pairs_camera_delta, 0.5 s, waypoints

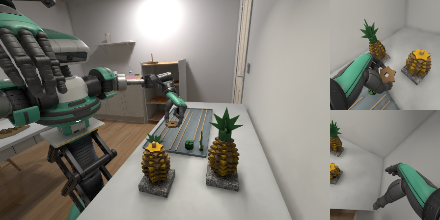R -221 -45 276, 7 94 35, 83 14 -55, 96, tips 15 -12 123, 21 106 124, 4 106 125, -13 107 122, -28 104 102. L 35 56 658, -18 98 2, -77 -16 61, 27, tips 15 -17 124, 15 -74 125, 6 -45 63, -10 -43 55, -22 -42 51. Base. Camera 468, -7 -93 -35

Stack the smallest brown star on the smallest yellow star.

R: position x=+0 y=+0 z=+0 thumb thumb_x=+0 thumb_y=+0 thumb_z=+0 | L: position x=-35 y=+17 z=-112 rotation rx=+0.6 ry=+11.4 rz=+4.0 grip=-15 thumb thumb_x=+1 thumb_y=-12 thumb_z=-2 index index_x=+1 index_y=+11 index_z=-2 middle middle_x=+0 middle_y=+0 middle_z=+0 ring ring_x=+0 ring_y=+0 ring_z=+0 little little_x=+1 little_y=+1 little_z=+1 | base forward=+0 left=+0 turn_left=+0.0
